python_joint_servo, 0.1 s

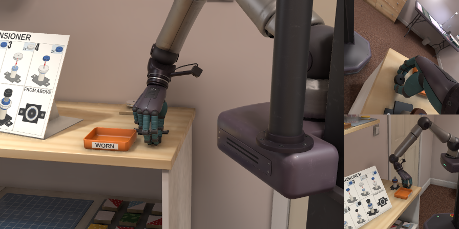R joints -16 57 -7 82 -143 -70 32, 480 170 816, 0 0 -100, -74 68 0, 30, tips 15 21 124, 24 66 125, 7 66 126, -10 42 58, -22 41 53. Torso joints 681. Base. Camera -649 593 1266, 88 -37 -30, -39 -92 0
arm.servo_j([-0.275, 0.992, -0.114, 1.438, -2.496, -1.224, 0.553])
arm.gripper.move(0.030)
arm.move_thumb(0.015, 0.021, 0.124)
arm.move_index(0.024, 0.066, 0.125)
arm.move_middle(0.007, 0.066, 0.126)
arm.move_ring(-0.010, 0.042, 0.058)
arm.move_little(-0.022, 0.041, 0.053)
torso.move(0.681)
base.move(0.000, 0.000, 0.000)

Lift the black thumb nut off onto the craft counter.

arm.servo_j([-0.262, 0.895, -0.115, 1.502, -2.466, -1.222, 0.554])
arm.gripper.move(0.037)
arm.move_thumb(0.015, 0.019, 0.124)
arm.move_index(0.024, 0.071, 0.125)
arm.move_middle(0.007, 0.072, 0.126)
arm.move_ring(-0.011, 0.042, 0.059)
arm.move_little(-0.022, 0.041, 0.054)
